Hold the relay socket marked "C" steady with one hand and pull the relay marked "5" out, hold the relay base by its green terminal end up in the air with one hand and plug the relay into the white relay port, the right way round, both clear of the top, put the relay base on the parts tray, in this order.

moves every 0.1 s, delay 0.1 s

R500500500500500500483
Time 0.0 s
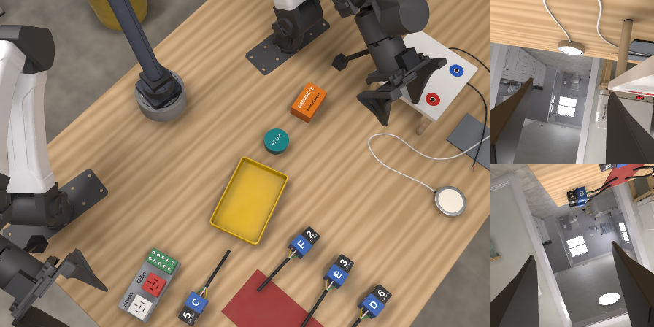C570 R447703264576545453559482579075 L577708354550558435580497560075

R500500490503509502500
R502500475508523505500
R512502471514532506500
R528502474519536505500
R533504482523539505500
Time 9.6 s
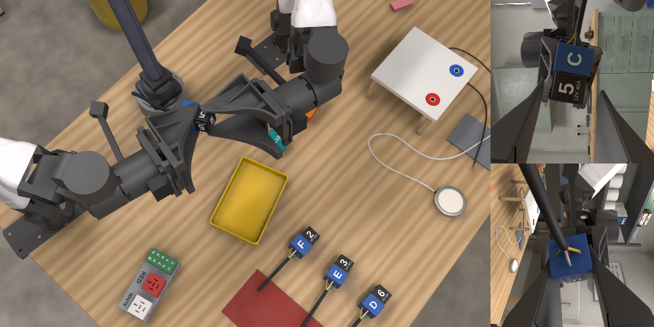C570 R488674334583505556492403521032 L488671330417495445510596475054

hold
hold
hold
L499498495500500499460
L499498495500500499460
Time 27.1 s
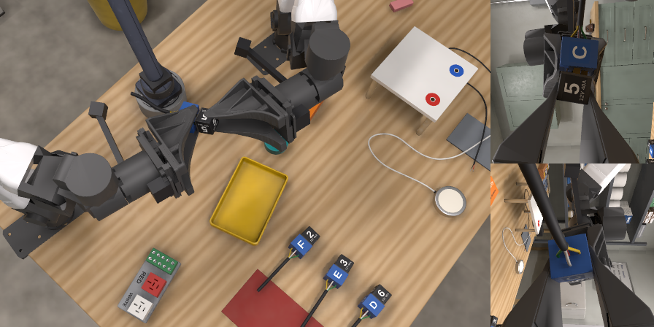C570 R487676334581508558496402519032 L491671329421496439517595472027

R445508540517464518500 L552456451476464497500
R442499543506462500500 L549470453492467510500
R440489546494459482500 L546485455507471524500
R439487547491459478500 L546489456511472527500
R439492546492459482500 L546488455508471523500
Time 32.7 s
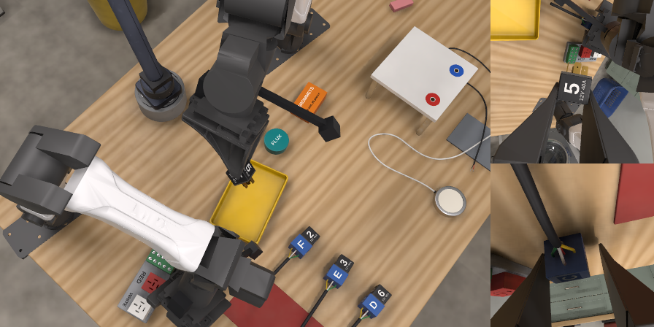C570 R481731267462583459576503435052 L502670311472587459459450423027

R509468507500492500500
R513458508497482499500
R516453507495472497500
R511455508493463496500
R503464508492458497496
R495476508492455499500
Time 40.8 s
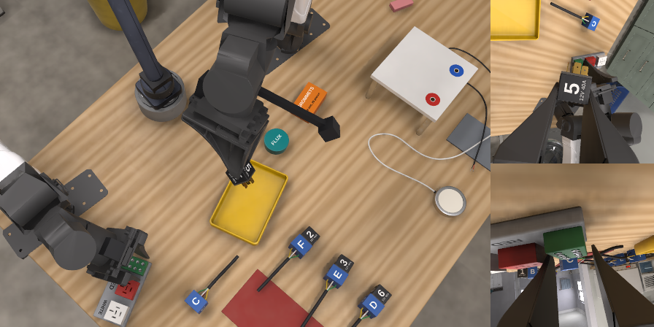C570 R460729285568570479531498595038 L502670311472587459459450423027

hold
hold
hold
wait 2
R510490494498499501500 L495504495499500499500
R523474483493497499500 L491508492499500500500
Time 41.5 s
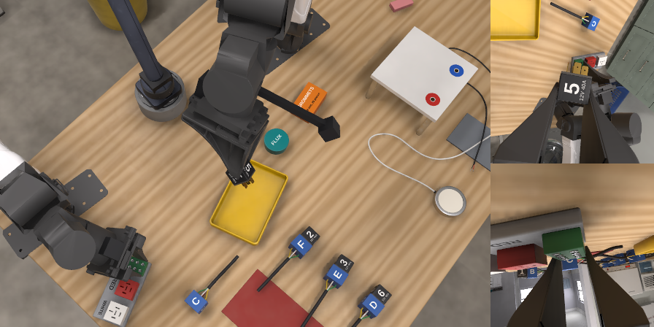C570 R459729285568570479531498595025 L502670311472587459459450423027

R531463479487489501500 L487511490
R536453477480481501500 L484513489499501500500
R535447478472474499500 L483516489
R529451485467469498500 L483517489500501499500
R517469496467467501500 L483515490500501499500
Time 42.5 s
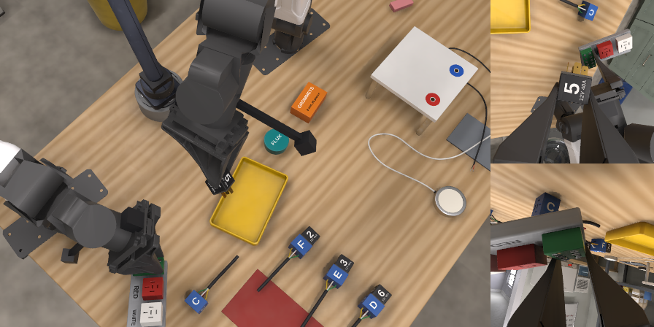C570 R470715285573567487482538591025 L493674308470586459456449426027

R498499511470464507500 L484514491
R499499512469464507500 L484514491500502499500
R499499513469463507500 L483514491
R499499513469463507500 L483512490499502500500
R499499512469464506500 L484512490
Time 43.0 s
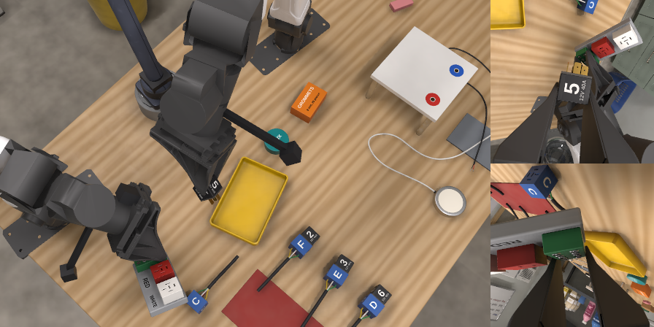C570 R471714289573568495450559563025 L489677306470586460453450427027

R499498512469464506500 L485513489498501500500
R500497512470465505500 L487515488
R501494512471467504500 L488518489499501499500
R503489510474472502500 L489520489
R505484508478477500500 L490522490
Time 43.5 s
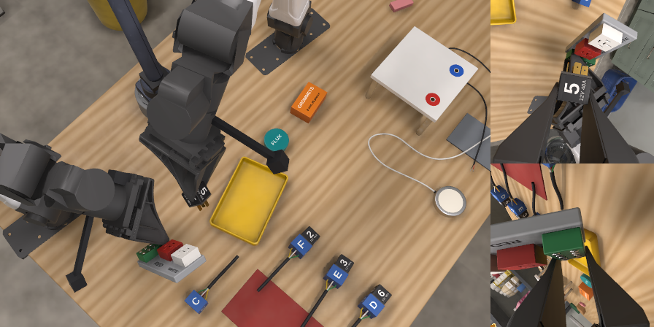C570 R471712294571571502430569519025 L484680304469586459452449429027

R505483504482483499500 L492521491
R505484501487488498500 L493519493501500499500
L494516494
L495513494
hold
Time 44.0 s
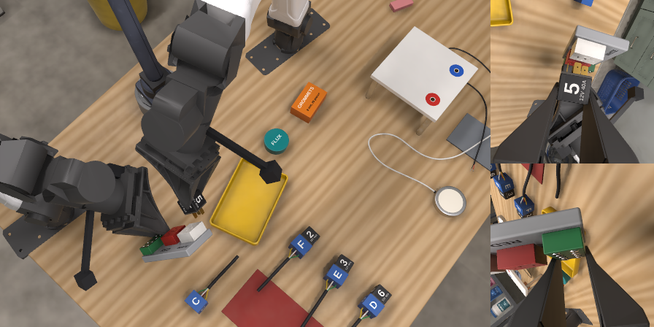C570 R471712296568573504427568501025 L483683303469586460451449429027

R506483497495498495500
L497510497
hold
hold
L496503499497502497500
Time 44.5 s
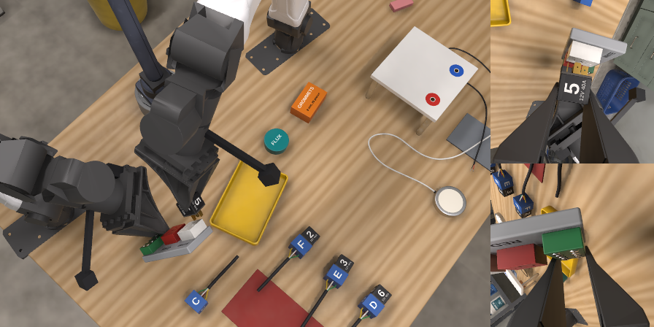C570 R471712296568573504427569499025 L483684302469586460451449429027

L494498500494503494500
L489506499494503493500
L485513496495502493500
L487509489495501495500
L491503482494500498500
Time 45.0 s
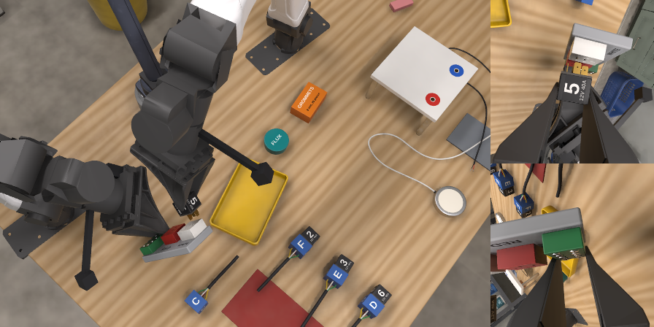C570 R471712296568573504427569499025 L480685303472586459447450432027

L494501480494500499500
L494500481495501500500
hold
L494494487495502501500
hold
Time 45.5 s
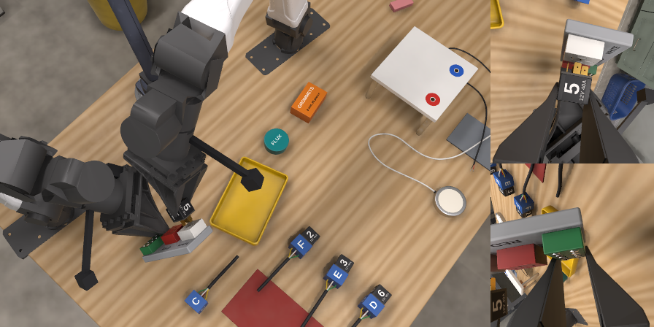C570 R471712296568573504427569499025 L479687301473586457446449433027

hold
L497493491496501499500
L498493491495501498500
L500493489495500498500
L502493487495500499500
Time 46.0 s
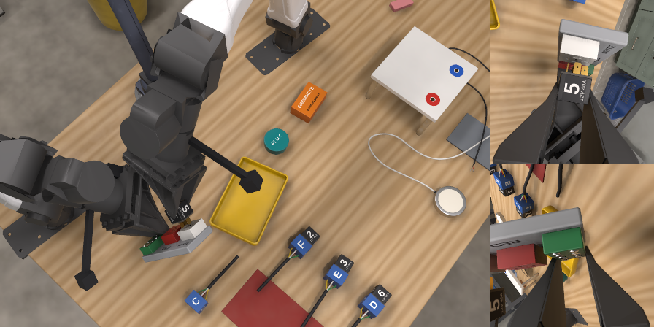C570 R471712296568573504427569499025 L479687300473586456445449434027

L501494487496500500500
L500494487496500501500
L500495487
L501496486496499501500
L503497486496499500500
L504498485496498499500
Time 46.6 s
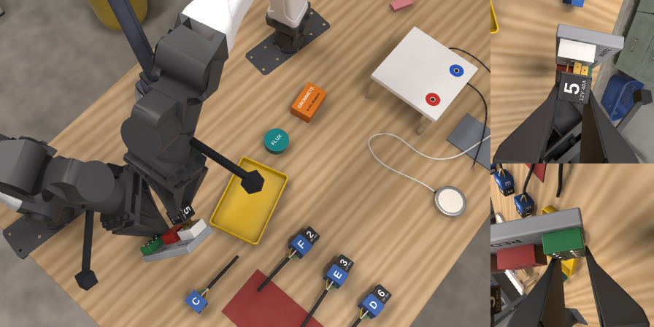C570 R471712296568573503427569499025 L479687299473585455445448434027

hold
hold
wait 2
R512474500496497491500 L513508495501494499500
R518465500495496487500 L519518503504491500500
R520462499495496485500 L519523507505491499500
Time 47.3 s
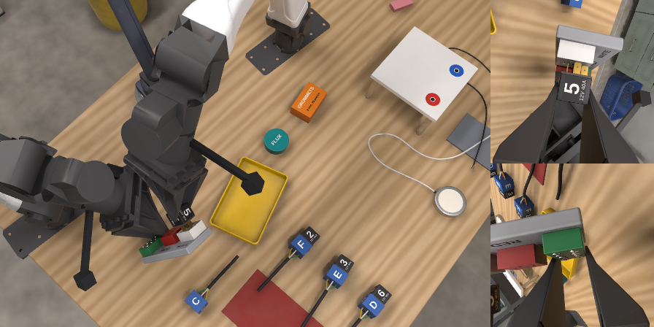C570 R470712296568573503427568499025 L479687299473585455446448434027

R520460498494496485500 L518525510507492497500
L518524509510496491500
L518520506512501485500
R523458498 L518518506511501485500
L519518506510500487500
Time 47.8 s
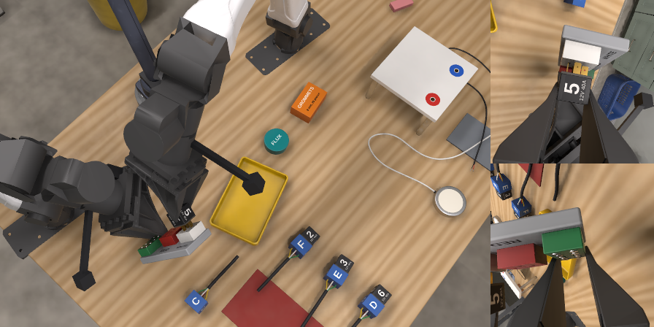C570 R470712296568574503426568499025 L479688299474586457446450432027

L521519507507496492500
L522520507505492497500
L523520507504491499500
R522460498 L522519505504491498500
R520464501496495485500 L521511498501493496500
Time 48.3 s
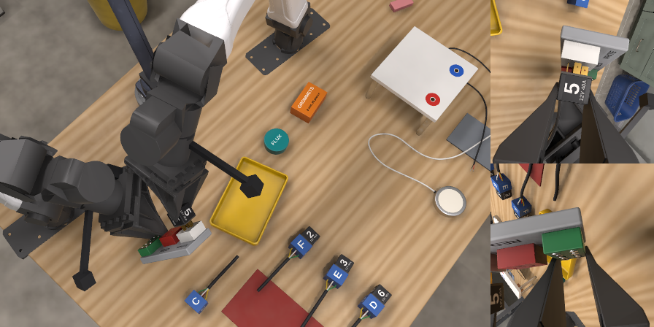C570 R470712296567574503426567499025 L480689299474586457445450433027

R518468504497493487500 L519504490499495492500
R517469505 L518502488
hold
hold
R517470505
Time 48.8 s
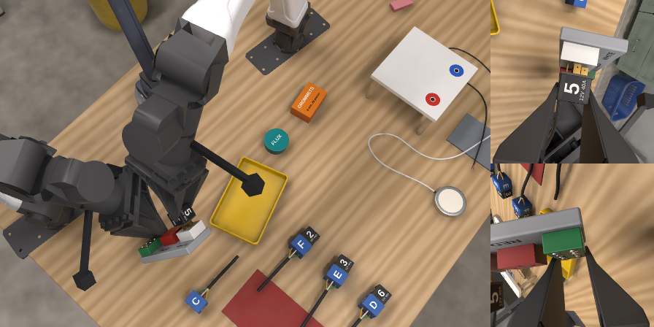C570 R470712296568573503427568498025 L480688299474586456445450433027

R517469506 L521506488499494492500
R519462509496491485500 L533509483499487491500
R520455513495489483500 L545512477500479490500
R521453514495489482500 L547513476500478490500
R521453515495488482500 L547512476498480490500
R522455520498486483500 L542508476492489490500
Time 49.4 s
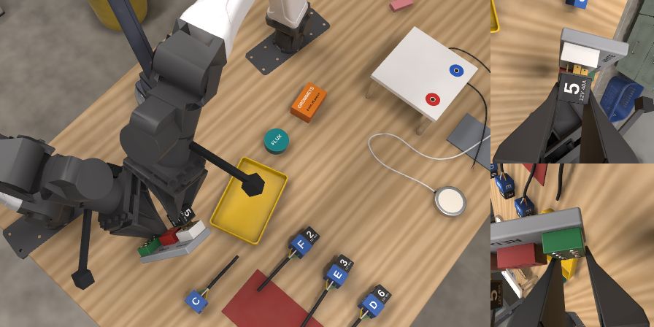C570 R470711296568573502427568497025 L480688298475587457449450430027

R523457524501483483500 L537504477486497489500
R523457525 L535503476485499489500
hold
R525454521500484482500 L535503477492492489500
R526454518498485482500 L535506477497486490500
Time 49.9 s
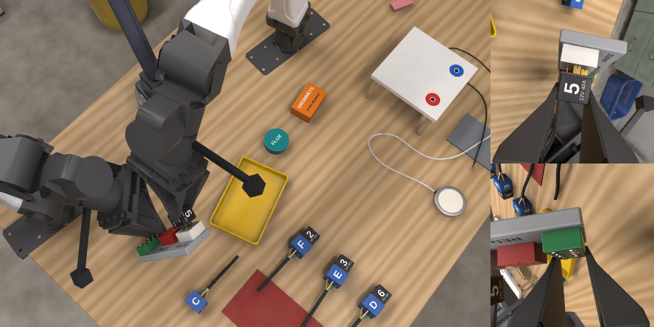C570 R469711297568574502426568498025 L480688298473584453444447436027

R525455517 L535507478499484490500
hold
R525456517
hold
R523459516498486483500 L532509480497487490500
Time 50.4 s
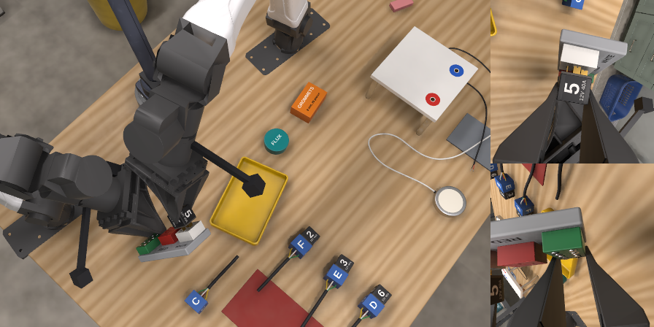C570 R469711297568573502427568498025 L480688298474585455447448433027

R516469506498492488500 L516504488498493494500
R509480497497499493500 L501500497500498499523
R507483495498500495500 L499501502502499499500
R505485494498502496500 L499501508504499500524
R500493493497505499500 L498487518505497504500
R496497494496506500500 L501474525506493507515
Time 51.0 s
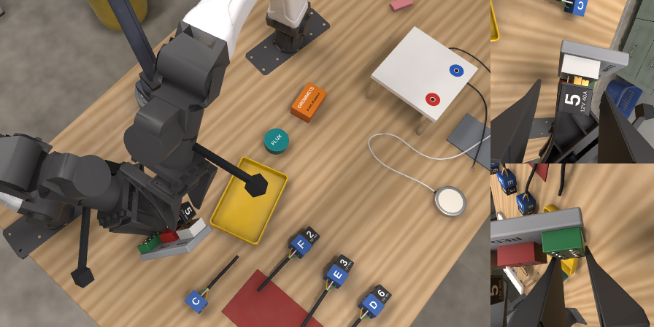C570 R470711296568573502427568498025 L481689299476587456447450431072

R494499496494506500500 L504474525510487511500
R494500498492505501500 L505478522514481515500
R493502499491504501500 L505484519517477518500
R493503499490505501500 L505492516521474520500
R492505498490505502500 L505501515523473521500
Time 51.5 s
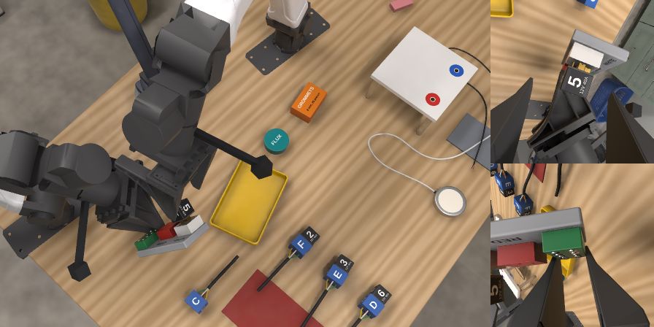C570 R468711298567574498426567495025 L482682303471587460465451420075

R492505497490505502500 L504510513526473521500
R492506497489506503500 L502516514527474521500
R492508496489506504500 L500515514528475522500
R492508497488506504500 L498512512526476523500
R491508496488506504500 L497509510526476523500
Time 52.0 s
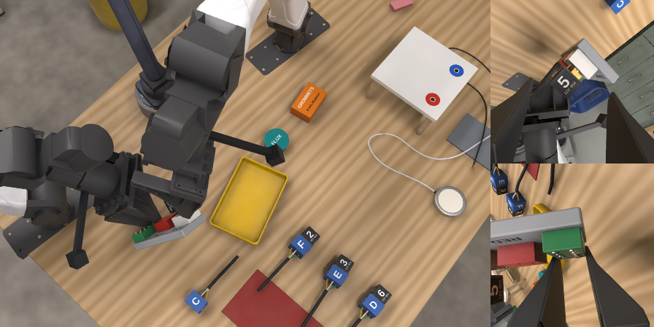C570 R466713300564576490423563487025 L484684306460587472500469405075

R491507496488506503500 L497509509525477524500
R491505495488506502500 L496511509526478524500
R491504495488506501500 L495515507526478525500
R491503495488506501500 L495518505526479525500
R492503496488505501500 L496520504526480525500
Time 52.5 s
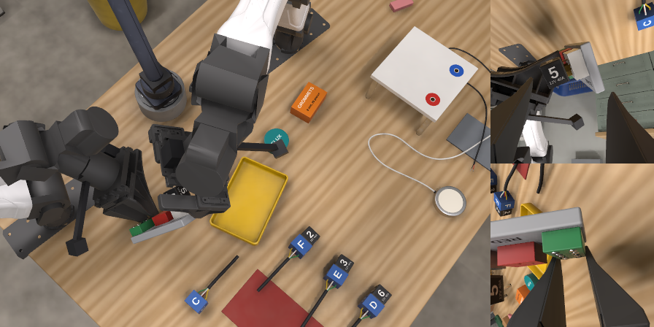C570 R464715303562577483421559481025 L485686307445581480527495404075

R492503497489504501500 L498521503525481524500
R493502498489503501500 L500522503523484521500
R494501498491502501500 L500520502519487517500
R496501497492503500500 L499515501515490513500
R497499495 L497511500
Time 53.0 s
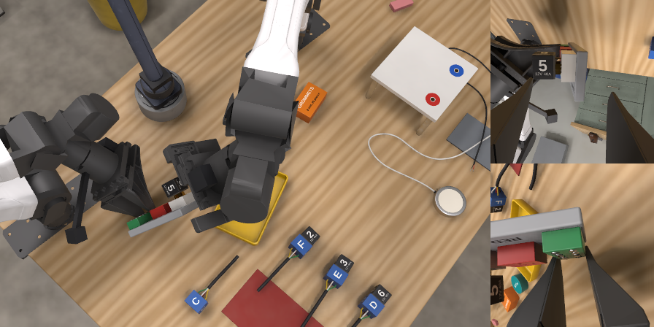C570 R463717305559577479420555475025 L486691308434574486541520411075

R498498494495503499500 L496509499507496507500
hold
hold
R500497494496502498500 L499510499
hold
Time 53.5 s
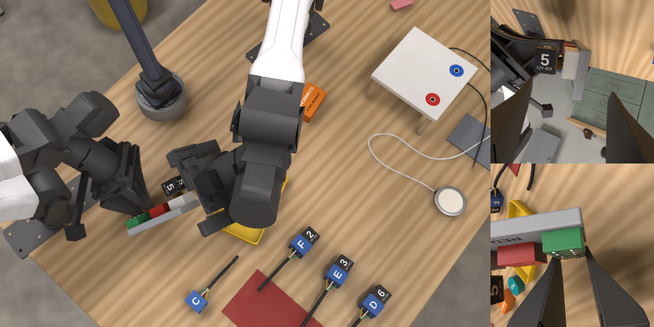C570 R462717304559577477419554476025 L485691308431571486542524412075

hold
L492504500500499504500
R500497495 L484500502497499506500
L478505506
L476509509498499506500
L473515507498499504500
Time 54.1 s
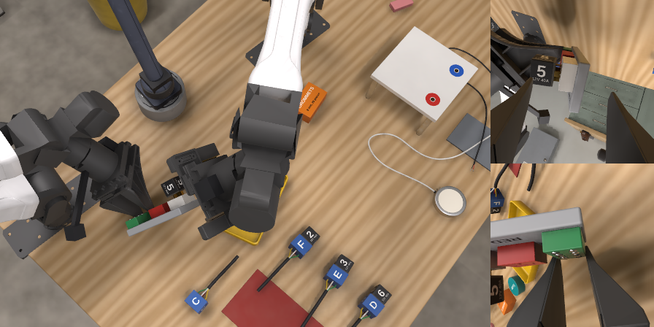C570 R462717304559577477420554476025 L482696310430570488542527413075

L473523503500499502500
L477526499
L480524498501499500500
L486519497
L490514496
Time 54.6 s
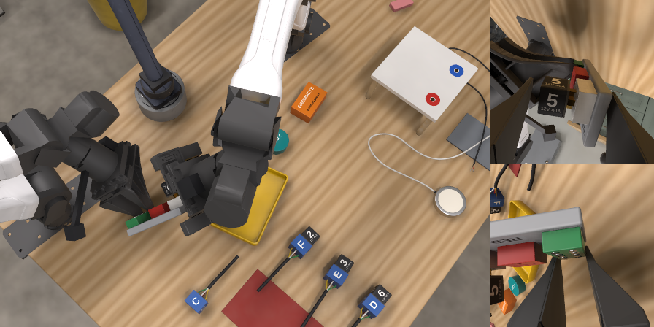C570 R462717304559577477420554476025 L475701312429569489541528413075

hold
L497512498
hold
L499512500502499498460
L500512500503499498460
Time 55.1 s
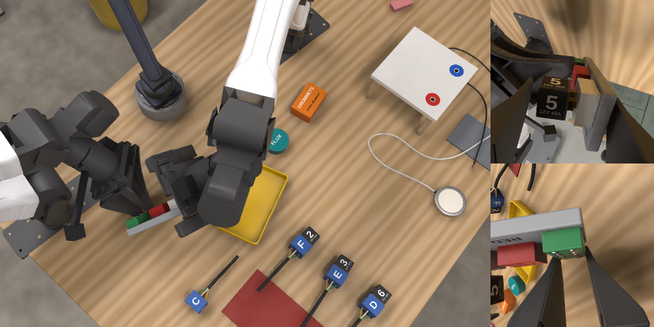C570 R462717304559577477420554476025 L474702311429569487542526413059

L499511500502499498460
L498510502503500499460
L498510502503500499460
L498510502504499499460
L498510502504499499460
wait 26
